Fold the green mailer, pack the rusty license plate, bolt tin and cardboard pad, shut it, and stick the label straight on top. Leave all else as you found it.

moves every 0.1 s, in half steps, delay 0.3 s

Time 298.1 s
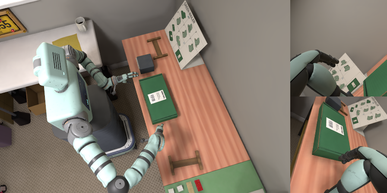C567 R501801317498600493532507594081t513490603i518589604m504590606e456725246 L460803415575562523441579481081t513510603i518412605m504410605e364795457

hold
hold
hold
hold
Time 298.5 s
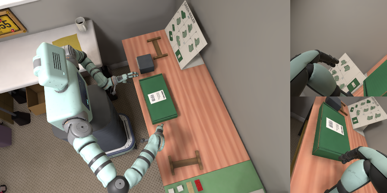C567 R501801317498600493532507594081t513490603i518589604m504590606e456725246 L460803415575562523441579481081t513510603i518412605m504410605e364795457

done
